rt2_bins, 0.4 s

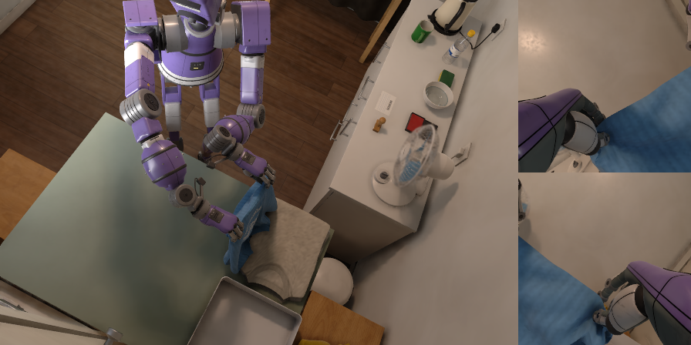R 720 10 1105, 31 39 -87, 55 67 50, 0, tips 21 42 123, 27 58 125, 2 56 126, -13 50 122. L 566 134 1104, 31 39 -87, -55 -67 -50, 2, tips 15 -54 120, 21 -72 125, 4 -71 125, -12 -69 121. Base. Camera 1041 -210 2426, -35 24 -91, 22 96 16

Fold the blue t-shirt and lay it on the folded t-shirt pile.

0 108 104 96 122 133 128 254 128 128 128 128 128 128 128 128 128 128 128 128 108 104 97 122 133 128 255 128 128 128 128 128 128 128 128 128 128 128 128 128 128 128
